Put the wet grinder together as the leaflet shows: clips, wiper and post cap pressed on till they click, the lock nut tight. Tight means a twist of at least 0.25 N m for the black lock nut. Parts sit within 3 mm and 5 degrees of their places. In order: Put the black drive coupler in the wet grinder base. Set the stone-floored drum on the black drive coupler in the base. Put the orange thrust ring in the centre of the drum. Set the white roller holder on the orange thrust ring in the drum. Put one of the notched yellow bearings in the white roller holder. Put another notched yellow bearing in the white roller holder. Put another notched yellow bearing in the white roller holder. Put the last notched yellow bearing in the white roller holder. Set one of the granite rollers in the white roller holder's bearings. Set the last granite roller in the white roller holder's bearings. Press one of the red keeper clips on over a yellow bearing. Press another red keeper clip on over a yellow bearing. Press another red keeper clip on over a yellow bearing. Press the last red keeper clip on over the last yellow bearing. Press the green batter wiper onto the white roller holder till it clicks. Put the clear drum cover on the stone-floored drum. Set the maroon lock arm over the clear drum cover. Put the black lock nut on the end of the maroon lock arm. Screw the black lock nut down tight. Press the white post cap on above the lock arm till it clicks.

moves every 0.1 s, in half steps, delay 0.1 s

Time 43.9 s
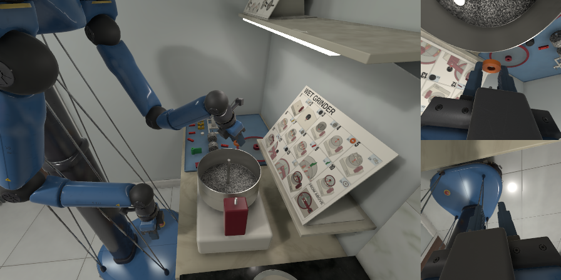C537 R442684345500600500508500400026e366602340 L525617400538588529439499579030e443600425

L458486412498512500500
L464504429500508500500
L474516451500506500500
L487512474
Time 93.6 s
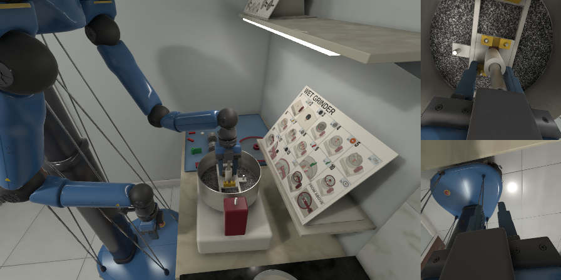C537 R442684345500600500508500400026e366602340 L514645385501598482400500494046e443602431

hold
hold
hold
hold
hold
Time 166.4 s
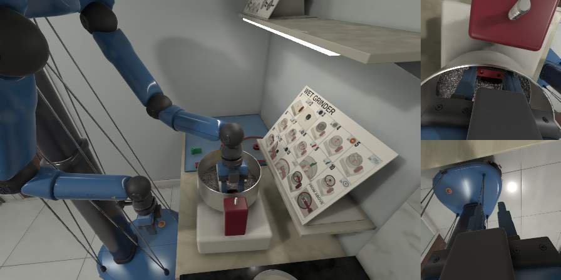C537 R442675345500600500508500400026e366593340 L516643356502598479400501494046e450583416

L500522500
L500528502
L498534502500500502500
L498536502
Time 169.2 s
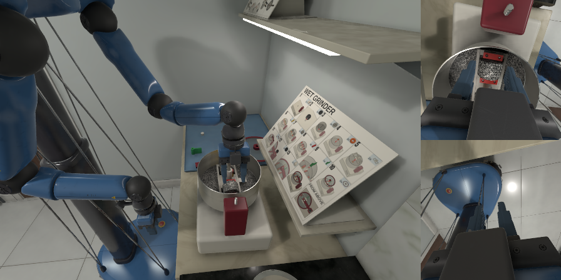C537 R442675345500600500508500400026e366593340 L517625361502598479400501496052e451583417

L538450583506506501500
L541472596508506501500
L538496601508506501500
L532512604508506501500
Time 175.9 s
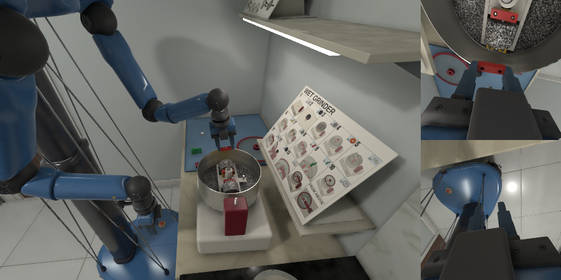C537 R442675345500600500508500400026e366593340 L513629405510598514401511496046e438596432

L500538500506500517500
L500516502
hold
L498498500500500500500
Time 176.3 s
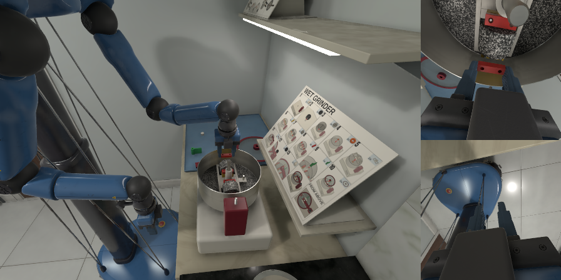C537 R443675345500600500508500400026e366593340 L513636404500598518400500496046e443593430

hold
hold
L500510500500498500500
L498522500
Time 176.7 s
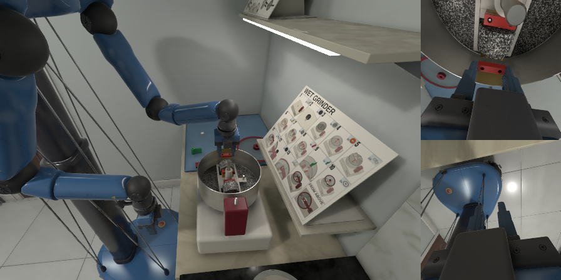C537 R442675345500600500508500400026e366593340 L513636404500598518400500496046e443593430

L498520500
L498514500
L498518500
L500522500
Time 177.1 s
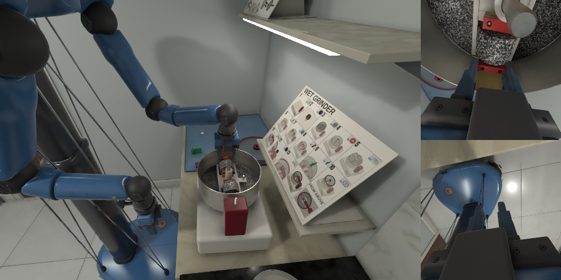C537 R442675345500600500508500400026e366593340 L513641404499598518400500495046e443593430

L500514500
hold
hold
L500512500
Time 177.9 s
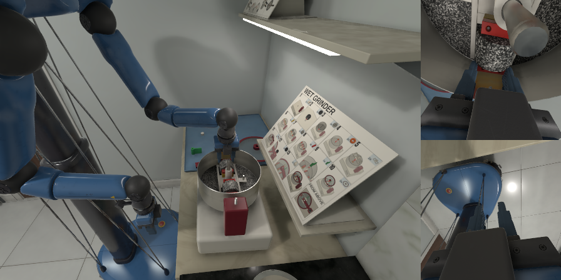C537 R442675346500600500508500400026e366593340 L513644404501598518400501495046e443593430

L500532500
L500516500
L500498500
L500492500500502502500
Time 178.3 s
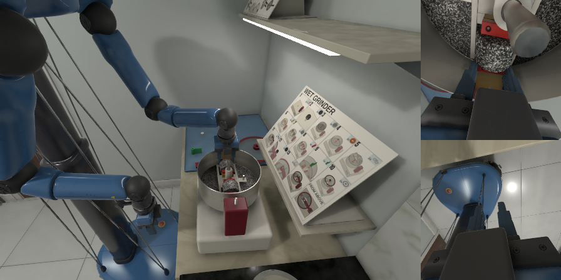C537 R442675346500600500508500400026e366593340 L513644404500598518400501495046e443593430

L500490500
hold
hold
hold
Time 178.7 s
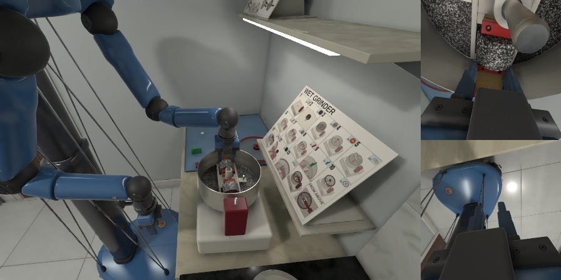C537 R443675345500600500508500400026e366593340 L513643404499598518400500496046e443593430

hold
hold
hold
hold
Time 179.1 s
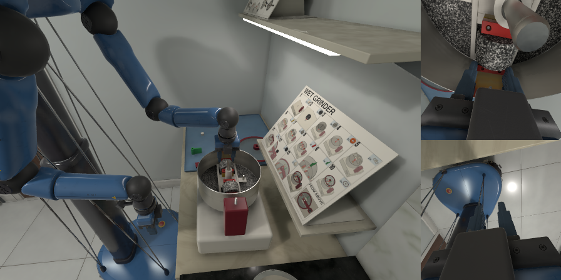C537 R443675345500600500508500400026e366593340 L513643404499598518400500496046e443593430

hold
L498498500498500500510
L500500498498500500506
L500500498
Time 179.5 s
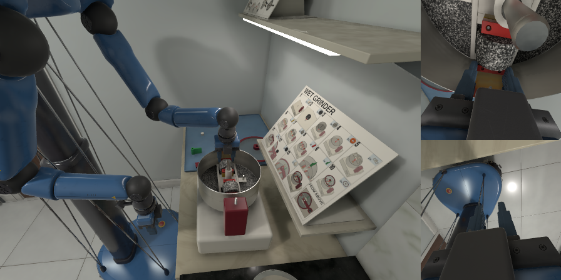C537 R442675345500600500508500400026e366593340 L513643404499598518400500496046e443593430

hold
hold
hold
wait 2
L498476498497500494500
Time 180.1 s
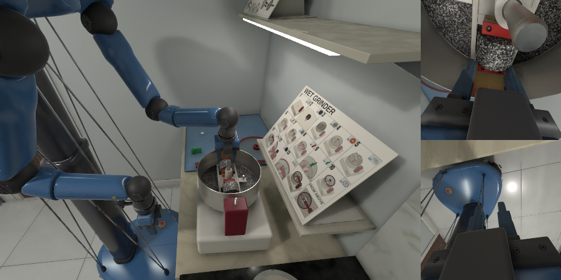C537 R442675345500600500508500400026e366593340 L513643404500598518400500496052e443593430

L499448494493500487500
L496432498489498475500
L487424505484496464500
L469440523487488476500
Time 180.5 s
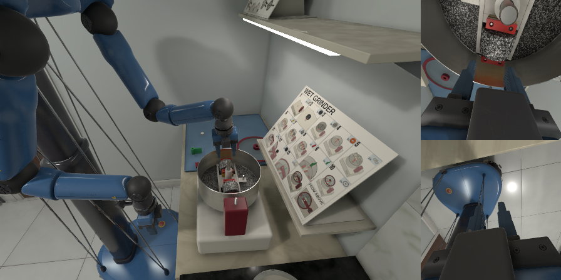C537 R443675345500600500508500400026e366593340 L513633403511599512401511495052e438596432

L453464543491476493500
L442498564490460501500
L434530581485448504500
L436556585482440502500
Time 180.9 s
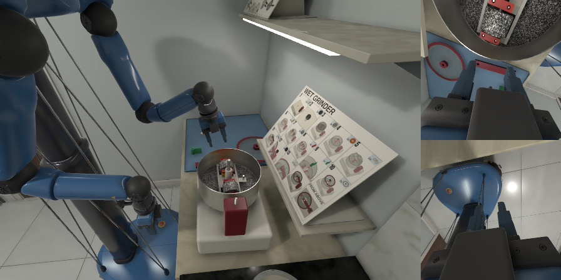C537 R442675345500600500508500400026e366593340 L503625412520598506405521475052e426601439

L442570584482434500500
L448574584484430500500
L450576585484428500500
L454576585487428505500
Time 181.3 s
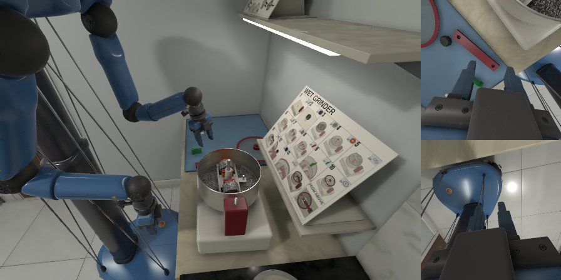C537 R442675346500600500508500400026e366593340 L490639431517599502430513430052e406605450

L455576587490430513500
L455578589494436519500
L455578589497442522500
L456572583498452516500
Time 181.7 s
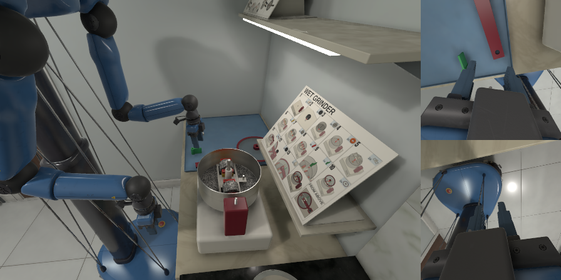C537 R442675345500600500508500400026e366593340 L480657451508600500475502403052e395605451

L457566575499462510500
L462554562500474504500
L472538545502486500500
L487518523
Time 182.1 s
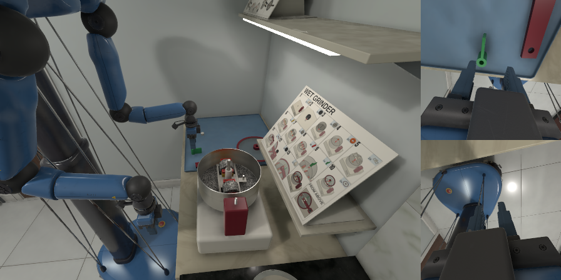C537 R442675346500600500508500400026e366593340 L470672467499600499506499400052e394605448

L497504506502500498500
hold
hold
hold
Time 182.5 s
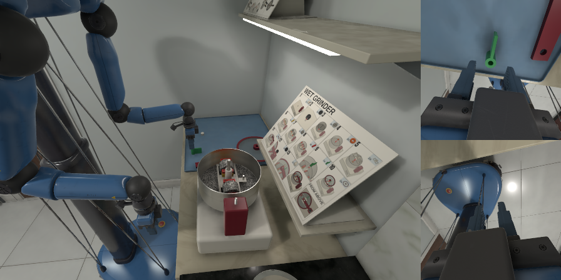C537 R442675345500600500508500400026e366593340 L468674470500600500508500400052e392605448

hold
L500524500500500502487
L502548500
L502552500
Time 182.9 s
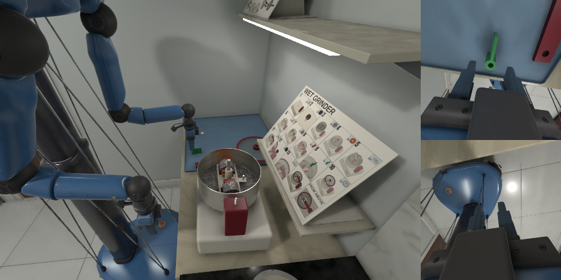C537 R442675345500600500508500400026e366593340 L468678470499600500508500400052e393605448

L500542500
L500522500
L500506500
hold
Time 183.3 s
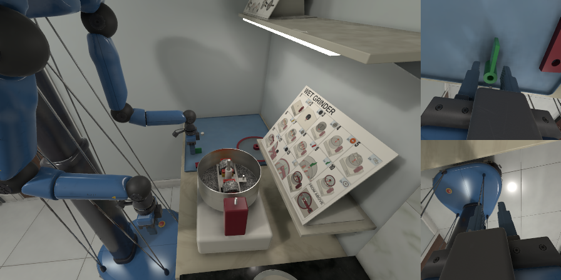C537 R442675346500600500508500400026e366593340 L469685470499600500508500400039e395605448

L498500500500502500500
hold
hold
L500498500500500500462
hold
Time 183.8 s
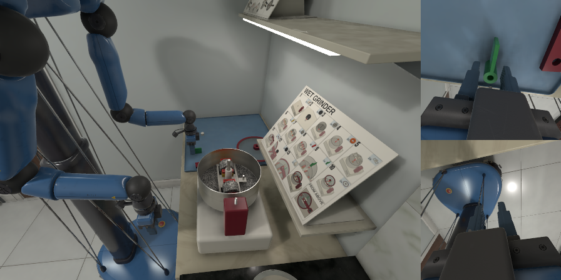C537 R442675345500600500508500400026e366593340 L469685470499600500507500400039e395605448

L500500500
hold
hold
hold
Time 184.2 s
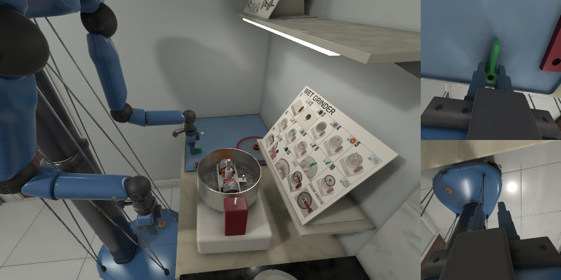C537 R442675345500600500508500400026e366593340 L469685470500600500507500400021e395605448

L500496498
L507476493
L516454484
L530434467500500496500
L546422453501500492500
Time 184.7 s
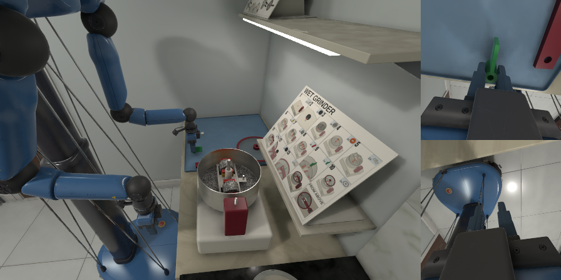C537 R442675346500600500508500400026e366593340 L470680468500600500507500400021e395605449

L557418440500500484500
L565416431499502474500
L567416429497502471500
L567418427495502477500
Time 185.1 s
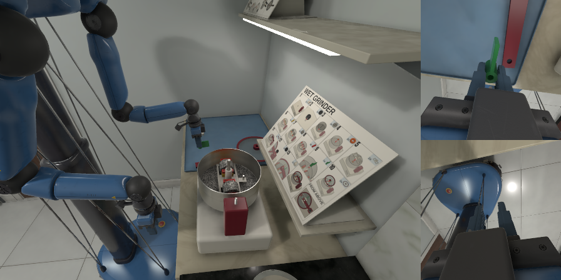C537 R442675345500600500508500400026e366593340 L482662456512599501507500400021e395605450

L565418427493502487500
L563418427495502495500
L563420425494502499500
L560420422494502501500
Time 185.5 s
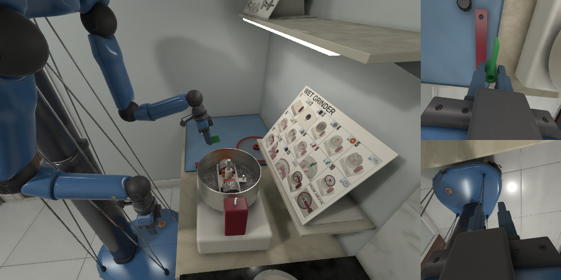C537 R442675346500600500508500400026e366593340 L497643439524597498505496400021e406605450

L556422420496502502500
L556428416496502502500
L557444408496502502500
L556464398496502503500
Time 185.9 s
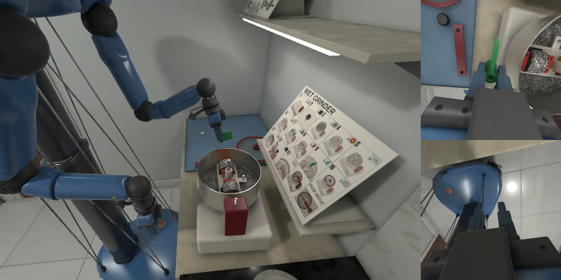C537 R443675345500600500508500400026e366593340 L508628424523597494504493400021e426602444

L555482394497502510500
L553494394502500516500
L546504405507500523500
L536508416511502527500
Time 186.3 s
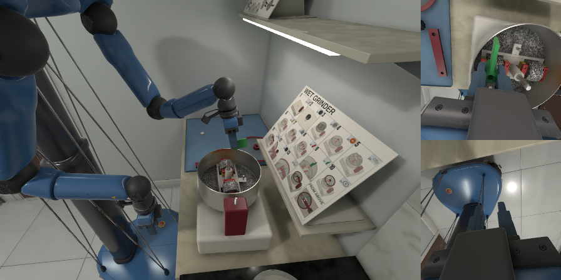C537 R442675345500600500508500400026e366593340 L522621398515599494504493400021e445592432

L526524433508500521500
L518546450505500511500
L509560471
L503560488
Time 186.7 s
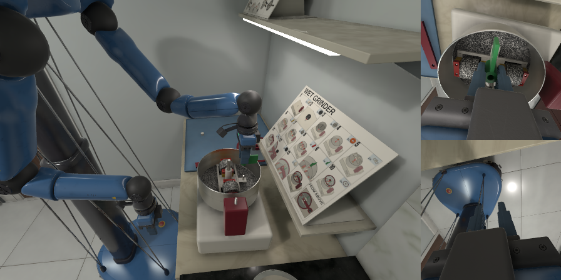C537 R443675345500600500508500400026e366593339 L529627382499600500504500400021e459578420

L500544498
L500520502
hold
hold
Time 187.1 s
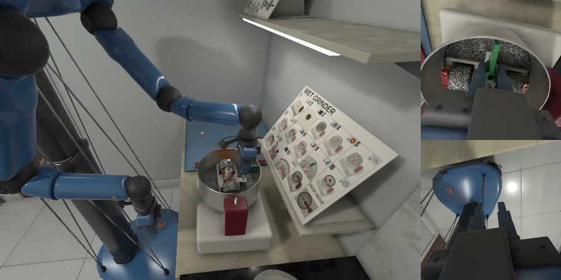C537 R442675346500600500508500400026e366593340 L529636380499600500504500400021e460578419

L500502500
L498510500
L498516500
L498520502
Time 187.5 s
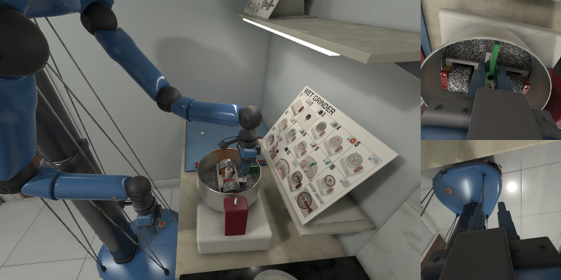C537 R442675345500600500508500400026e366593340 L529637380499600500504500400021e460578419

L500520500
L500526500
L500530500
L500520500498500498500
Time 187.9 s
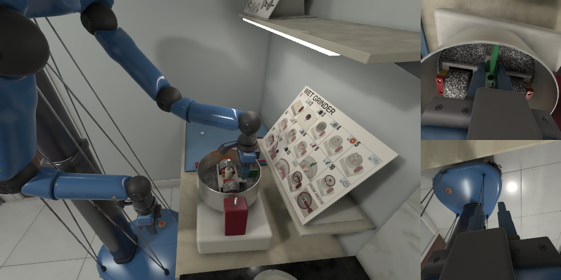C537 R442675345500600500508500400026e366593340 L529642380499600500504500400021e460578419

hold
hold
hold
hold
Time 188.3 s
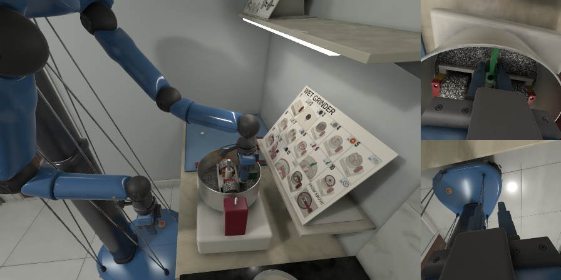C537 R442675345500600500508500400026e366593340 L529645380500600499504499400021e459578419

hold
hold
L500512500
L500520500
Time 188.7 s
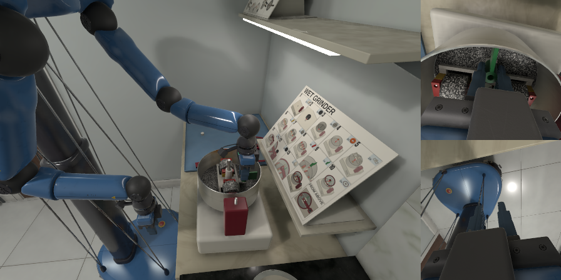C537 R442675345500600500508500400026e366593340 L529645380500600499504499400021e459578419

L500526502
L500530502
L500530502
L498528502
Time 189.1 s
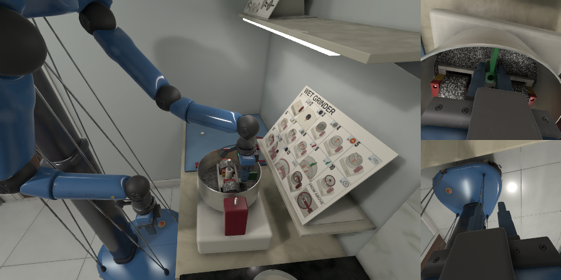C537 R442675346500600500508500400026e366593340 L529646380501600499504499400021e460577419

L498514502
L498500500
L498494500
L500492500
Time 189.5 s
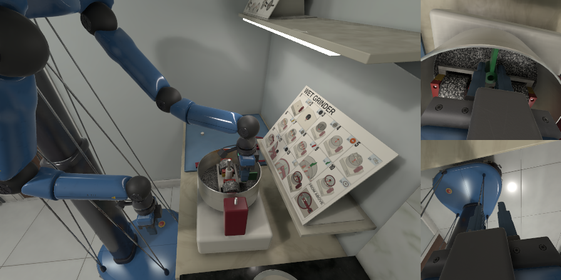C537 R442675345500600500508500400026e366593340 L529646380501600500504500400021e459578419

L500490500
hold
hold
hold
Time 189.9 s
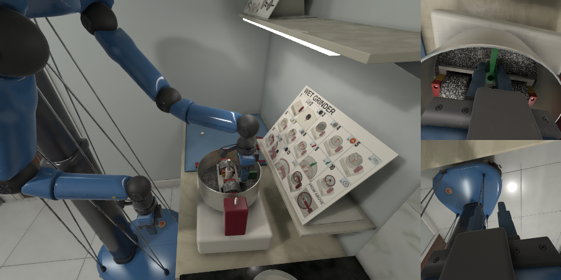C537 R442675345500600500508500400026e366593340 L529645381501600500504500400021e459578419

L500498498500500502511
L498500500
L498500500
hold
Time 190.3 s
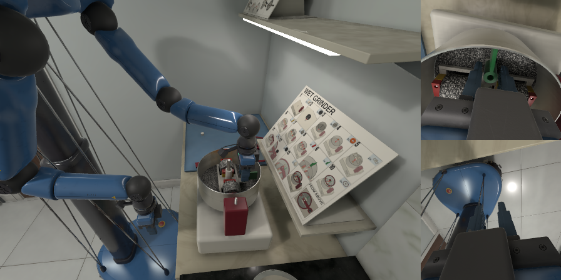C537 R442675345500600500508500400026e366593340 L529645380501600500504500400031e459578419

hold
hold
hold
L500476502500500500526
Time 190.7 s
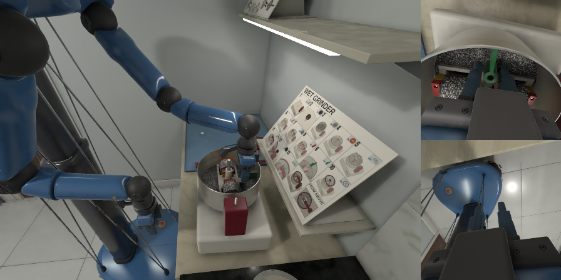C537 R442675345500600500508500400026e366593340 L529645380500600500504500400032e460578419

L501450508
L504434521
L508426537500500498500
L515438562501502494500
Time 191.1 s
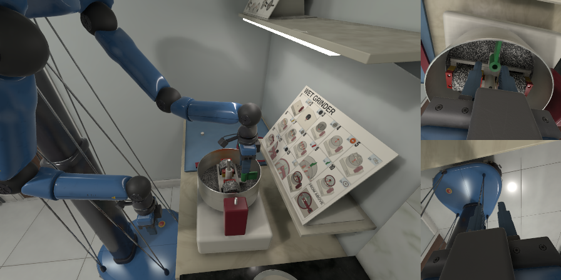C537 R442675345500600500508500400026e366593340 L530633384500600499504499400032e459579421

L518460583501504490500
L519480595502504486500
L520492601502504484500
L518502601500506484500
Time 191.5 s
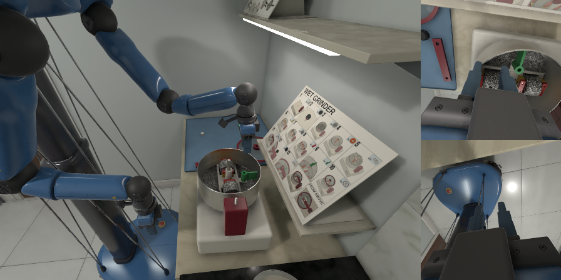C537 R442675345500600500508500400026e366593340 L534625402510600500501500400040e456584429

L516508601500508480500
L513516598501506478500
L513524596500506480500
L513532594500508480500
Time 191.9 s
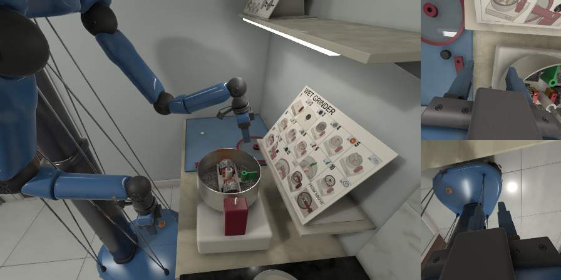C537 R442675345500600500508500400026e366593340 L537628424524597498496499400058e449592440

L513536592499508478500
L517536591499506478500
L526536590498506480500
L536536585498506482500
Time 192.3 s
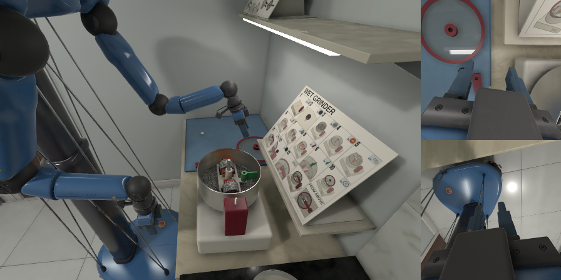C537 R442675345500600500508500400026e366593340 L541636445539592495490499401058e440597449

L547538580498504482500
L558536575500504484500
L562536570500504486500
L565536566497504488500
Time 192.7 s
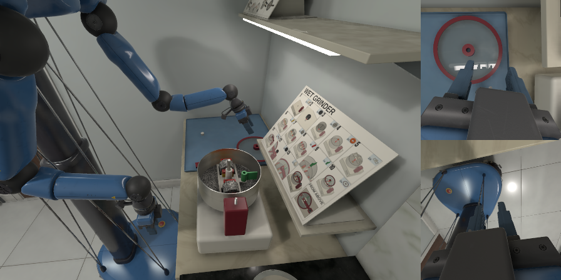C537 R442675345500600500508500400026e366593340 L552644463550586492486500401058e442596456

L563534562499502490500
L552526551499502492500
L540518537
L522510519500500498500
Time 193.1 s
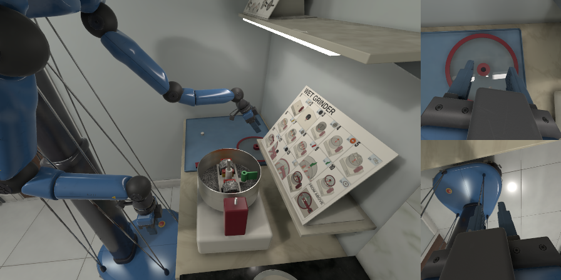C537 R442675346500600500508500400026e366593340 L565652476556582490483499401058e454588463

hold
hold
hold
hold
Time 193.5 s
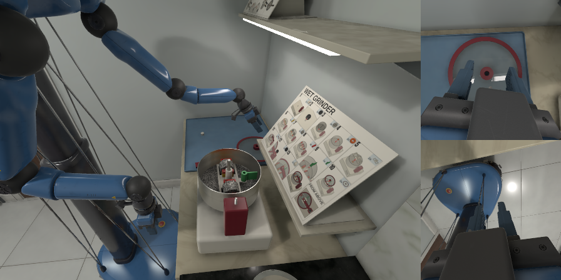C537 R442675345500600500508500400026e366593340 L566652477557582490483500401058e458585464

hold
R500504500 L500504500
R500516500e500514502 L500514500e500514500
R500530500e500532500 L500530500e500532500
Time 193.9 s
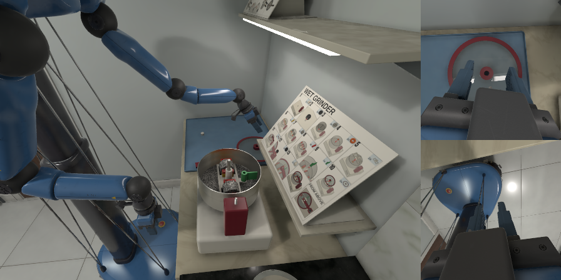C537 R442676345500600500508500400026e366593340 L566653477557582490483500401058e458585464

R500542500e500542500 L500542500e500542500
R500550500e502544500 L500550500e502540500
R500548500e502542500 L500548500e502538500
R500542500e500540500 L502540500e502538500
